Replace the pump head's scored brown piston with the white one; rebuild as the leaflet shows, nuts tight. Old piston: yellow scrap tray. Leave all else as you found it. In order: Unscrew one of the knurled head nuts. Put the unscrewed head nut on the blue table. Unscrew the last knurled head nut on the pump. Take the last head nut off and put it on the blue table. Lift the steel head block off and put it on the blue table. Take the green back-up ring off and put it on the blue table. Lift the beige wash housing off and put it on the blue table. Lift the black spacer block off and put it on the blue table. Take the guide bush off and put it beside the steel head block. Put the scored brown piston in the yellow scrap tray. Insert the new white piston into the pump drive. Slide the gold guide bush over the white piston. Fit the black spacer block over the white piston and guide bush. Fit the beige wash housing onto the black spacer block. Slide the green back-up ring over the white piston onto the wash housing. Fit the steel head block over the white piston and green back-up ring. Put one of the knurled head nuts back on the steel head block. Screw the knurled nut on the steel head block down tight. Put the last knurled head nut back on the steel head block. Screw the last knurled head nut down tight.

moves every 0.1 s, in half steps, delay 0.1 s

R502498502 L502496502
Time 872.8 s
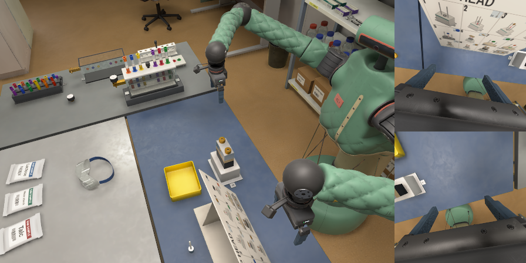C547 R512715509500600500474500597110e552677628 L553696342500600500474500597110e677665325

R502496502 L502492502
R502488504e493496492 L502486504e486488503
R502478504e493484492 L502476504e486478503
R502468504e493472492 L502466504e486468503
R502460502e493466490 L502458502e484462503
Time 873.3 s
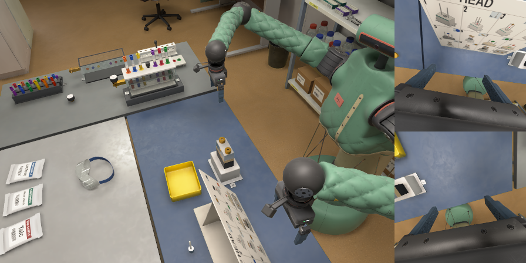C547 R512713509500600500474500597110e552675628 L553694342500600500474500597110e677663325

R500450502e493462490 L502450502e484456503
R500442502e493458488 L502442502e484452505
R502446502e493458490 L502446504e484452505
R502450502e493460490 L500450504e484454503
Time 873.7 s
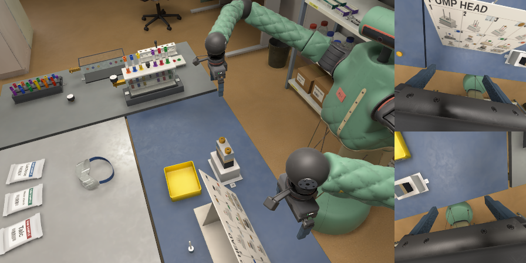C547 R512702509500600500474500597110e552664628 L553683342500600500474500597110e677652326

R502454504e493460490 L500454504e484454503
R500454502e493460490 L500452502e484454503
R502456502e493462490 L502454504e486454503
R502454502e493462490 L502452504e486456503
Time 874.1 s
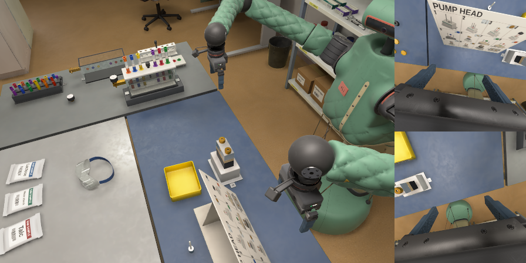C547 R512695509500600500474500597110e552657628 L553675342500600500474500597110e676645326

R502456504e493462492 L502454504e484456503
R502454504e493460490 L502452502e484454503
R502454504e493460490 L502454502e484454503
R502456502e493462490 L502454502e484456503
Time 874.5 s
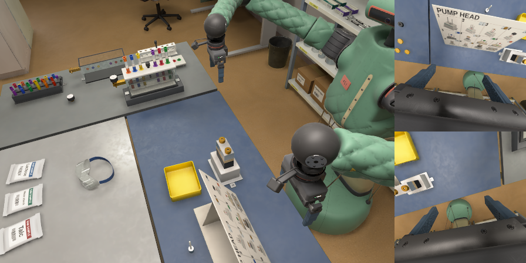C547 R512686509500600500474500597110e552648628 L553666342500600500474500597110e677637326

R500458502e493464490 L502456504e484456503
R500456502e493462490 L502454504e484456503
R502456504e493462490 L502454504e484456503
R502454504e493462490 L502454504e484456503
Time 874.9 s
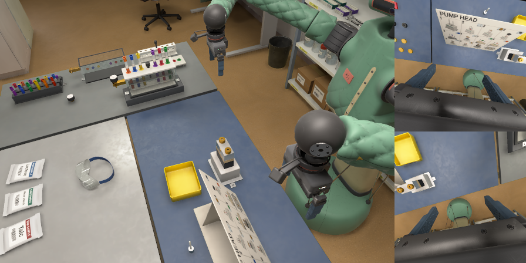C547 R512677509500600500474500597110e552639628 L553657342500600500474500597110e677628326

R502454504e493464490 L502454504e484456503
R502454502e491462491 L502452502e484456503
R502456502e491462491 L502454502e484454503
R502454502e493458490 L502452502e484452503
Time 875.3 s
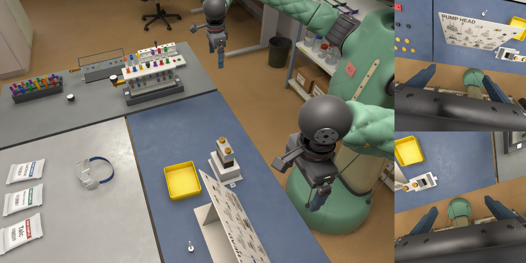C547 R512667509500600500474500597110e552629628 L553647342500600500474500597110e677617325

R502454504e493460490 L502452504e482454503
R502454504e493462490 L502452504e482454503
R502454504e491462491 L502454504e482452503
R502460502e491460491 L502460504e484454503
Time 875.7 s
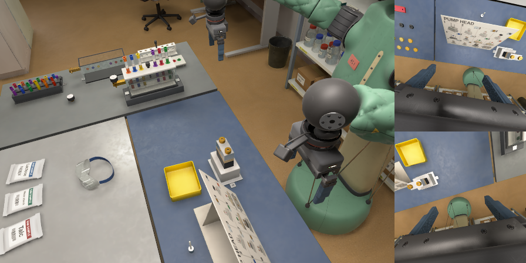C547 R512658509500600500474500597110e552620628 L553638342500600500474500597110e677608325

R502470502e491468491 L502468504e484460503
R502480504e491482491 L502478504e484474503
Re493496490
hold
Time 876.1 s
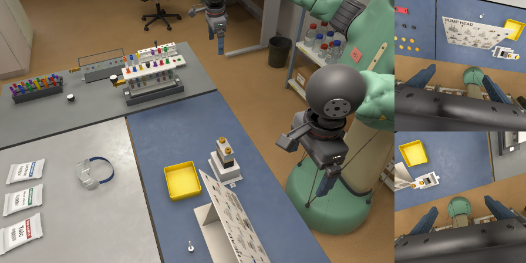C547 R512653509500600500474500597110e552615628 L553634342500600500474500597110e677603325

hold
hold
hold
R503506482500508500460
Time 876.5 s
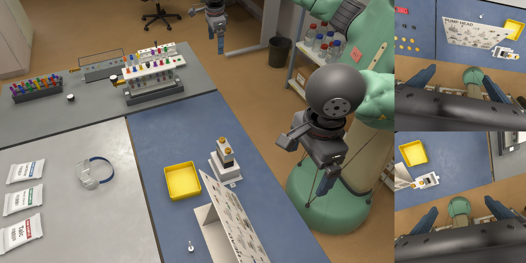C547 R512653509500600500474500597110e552614628 L553633342500600500474500597110e677603325

R503520456500518500460
R504536425500530500460
R505542409498536500460e461498417
R506546401498540500469e461496407
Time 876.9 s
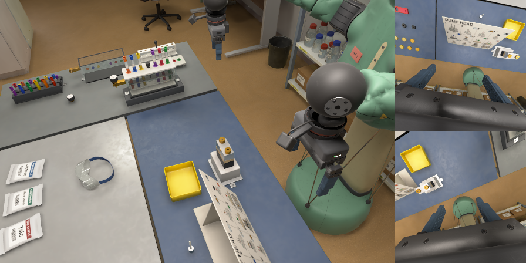C547 R512659498500600500489500599070e549614621 L553633342500600500474500597110e677603325

R506546401500542502500
R507548403500542502500
R507552405498540500500
R505558409498540500500e468516402
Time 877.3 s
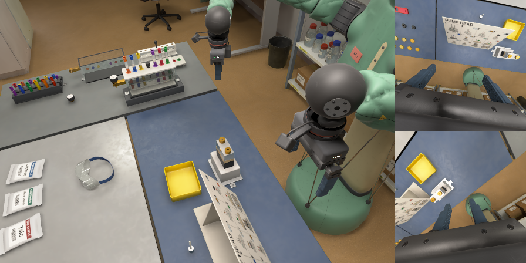C547 R513669477500600501518499598042e542613603 L553633342500600500474500597110e677603325

R505564411498542500500e472516402
R504572419498540502500e475522408
R504580427498540502500e475534414
R505588437498540500500e478540419
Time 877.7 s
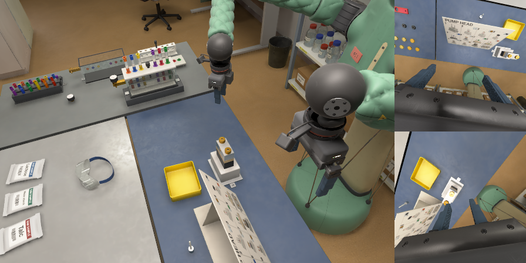C547 R513684459500600500546500589042e537615586 L553633342500600500474500597110e677603325

R504594450498540500500
R501598464498540500500
R502596476500538502500 L502494504
R503582488500532500500e487542461
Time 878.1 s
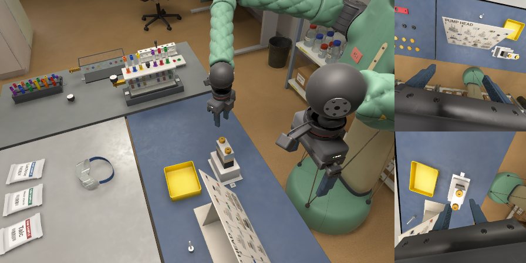C547 R514704449500600500569500572042e533623574 L553633342500600500474500597110e677603325

R504558496500522500500
R502526502498512500500
R502510504
hold
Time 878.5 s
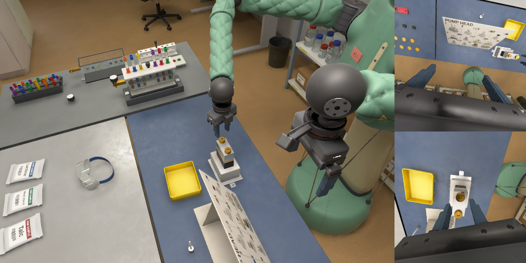C547 R514715447500600500579500562042e532628570 L553633342500600500474500597110e677602325

hold
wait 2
R502496504
R502494504
hold
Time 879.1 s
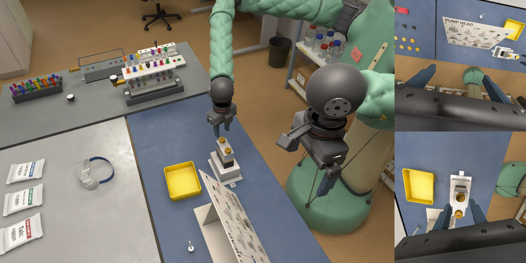C547 R514714448500600500578500562042e532628570 L553633342500600500474500597110e677602325

R502494504
hold
hold
R502514502500512502500
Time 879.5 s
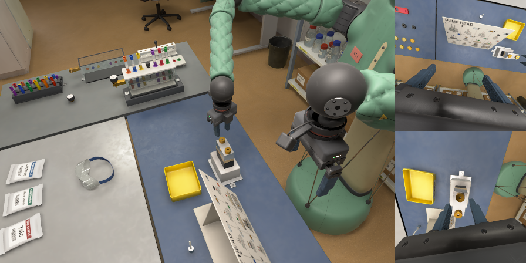C547 R514714448500600500578500562042e532628571 L553633342500600500474500597110e677602325

R502530502500522502500
R502542504500530500500
R500540502500532500500
R502538502500530500500e496520478
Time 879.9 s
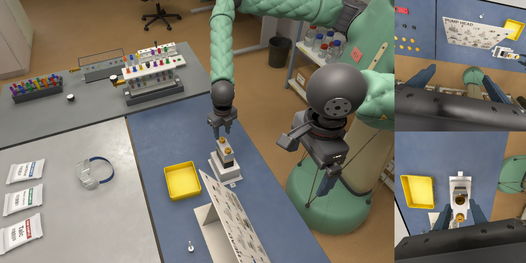C547 R514721448500600500587500549042e531631569 L553633342500600500474500597110e677602325

R502532502500526500500
R502516502
R502504502500506500500
R502498504
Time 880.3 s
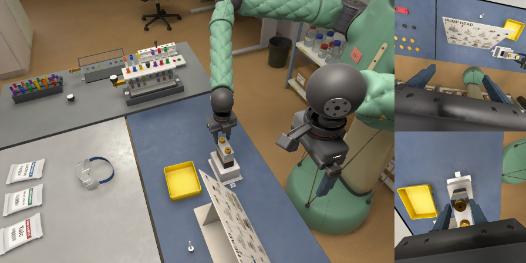C547 R514726448500600500593500536042e531632568 L553633342500600500474500597110e677603325

hold
hold
hold
R502498502500500500460
R502498502500500500460
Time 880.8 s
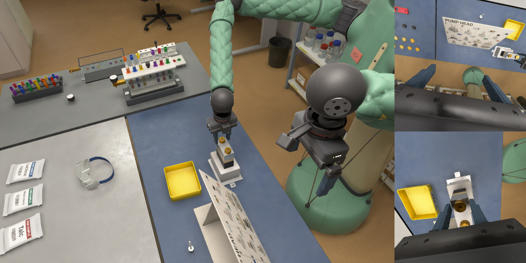C547 R514727448500600500594500535042e531632568 L553633342500600500474500597110e677603325

R502496502498500500460
R502496504498500500470
hold
hold
R502496502500476500500
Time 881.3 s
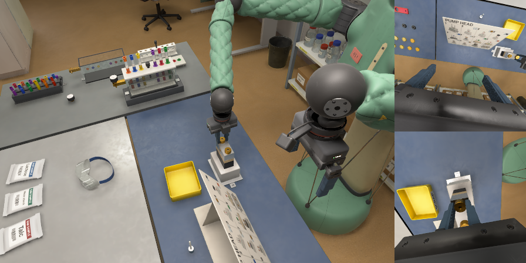C547 R514727448500600500594500535025e531632568 L553633342500600500474500597110e677603325

R502496502500432500500e495522490
R502496502500400500500
R502496504500386500500e495526492
R502496504500386500500
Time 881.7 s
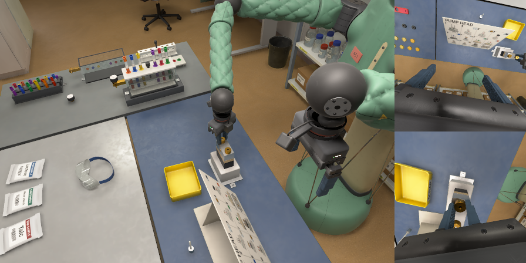C547 R514727448500600500566500575025e531634569 L553633342500600500474500597110e677602325

R502496504500386500500e495528492
R502496504500386500500e495526492
R502496504500386500500
R502496504500386500500e497520490
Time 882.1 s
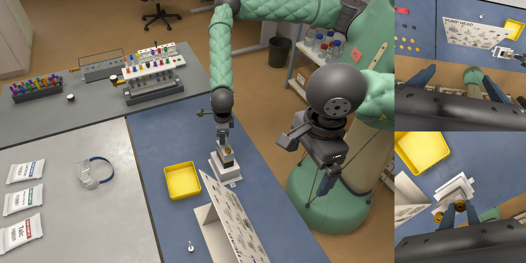C547 R514727448500600500492500600025e530638570 L553633342500600500474500597110e677602325

R502496504500386500500
R502496504500386500500e497522490
R502496504500388500500
R502496504500386500500e497520490
